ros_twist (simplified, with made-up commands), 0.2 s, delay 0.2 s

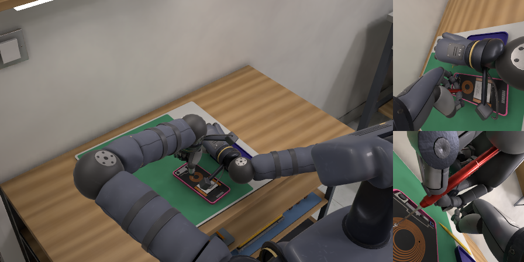R 681 36 835, 77 -5 -64, 62 31 73, 0, tips 35 65 102, 21 42 64, 5 40 64, -10 38 59, -22 38 55. L 554 111 844, -15 16 -98, -90 39 20, 0, tips 18 -36 107, 19 -57 108, 6 -45 63, -10 -43 56, -22 -42 51. Base. Camera -283 470 1796, 69 -31 -66, -39 -92 2

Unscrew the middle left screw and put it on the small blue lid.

right_twist: {linear: {x: 0.000, y: 0.000, z: 0.000}, angular: {x: 0.00, y: 0.00, z: 0.00}}
right_gripper: {position: 0.000}
right_thumb: {thumb_x: 0.000, thumb_y: 0.000, thumb_z: 0.000}
right_index: {index_x: 0.000, index_y: 0.000, index_z: 0.000}
right_middle: {middle_x: 0.000, middle_y: 0.000, middle_z: 0.000}
right_ring: {ring_x: 0.000, ring_y: 0.000, ring_z: 0.000}
right_little: {little_x: 0.000, little_y: 0.000, little_z: 0.000}
left_twist: {linear: {x: 0.000, y: 0.000, z: 0.000}, angular: {x: 0.00, y: 0.00, z: 0.00}}
left_gripper: {position: 0.000}
left_thumb: {thumb_x: 0.000, thumb_y: 0.000, thumb_z: 0.000}
left_index: {index_x: 0.000, index_y: 0.000, index_z: 0.000}
left_middle: {middle_x: 0.000, middle_y: 0.000, middle_z: 0.000}
left_ring: {ring_x: 0.000, ring_y: 0.000, ring_z: 0.000}
left_little: {little_x: 0.000, little_y: 0.000, little_z: 0.000}
cmd_vel: {linear: {x: 0.000, y: 0.000}, angular: {z: 0.00}}
